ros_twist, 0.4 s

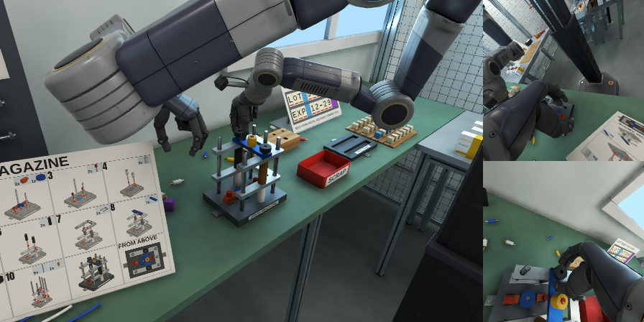R 471 -14 203, -1 2 -100, 91 -42 -2, 36, tips 15 22 124, 24 72 126, 6 73 125, -10 40 66, -21 39 60. L 397 235 270, 0 0 -100, 75 67 0, 39, tips 15 -20 124, 24 -74 125, 6 -74 125, -10 -40 66, -22 -39 60. Base. Camera -118 569 608, 60 -61 -52, -69 -72 5

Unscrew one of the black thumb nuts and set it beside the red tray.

right_twist: {linear: {x: 0.000, y: 0.001, z: 0.002}, angular: {x: -0.02, y: 0.00, z: -1.29}}
right_gripper: {position: 0.026}
right_thumb: {thumb_x: 0.004, thumb_y: 0.015, thumb_z: -0.002}
right_index: {index_x: 0.000, index_y: -0.014, index_z: -0.002}
right_middle: {middle_x: 0.000, middle_y: -0.012, middle_z: 0.000}
right_ring: {ring_x: 0.000, ring_y: 0.000, ring_z: 0.000}
right_little: {little_x: 0.000, little_y: 0.000, little_z: 0.000}
left_twist: {linear: {x: 0.001, y: 0.001, z: 0.000}, angular: {x: 0.00, y: 0.00, z: 0.00}}
left_gripper: {position: 0.040}
left_thumb: {thumb_x: 0.000, thumb_y: 0.000, thumb_z: 0.000}
left_index: {index_x: 0.000, index_y: 0.000, index_z: 0.000}
left_middle: {middle_x: 0.000, middle_y: 0.000, middle_z: 0.000}
left_ring: {ring_x: 0.000, ring_y: 0.000, ring_z: 0.000}
left_little: {little_x: 0.000, little_y: 0.000, little_z: 0.000}
cmd_vel: {linear: {x: 0.000, y: 0.000}, angular: {z: 0.000}}
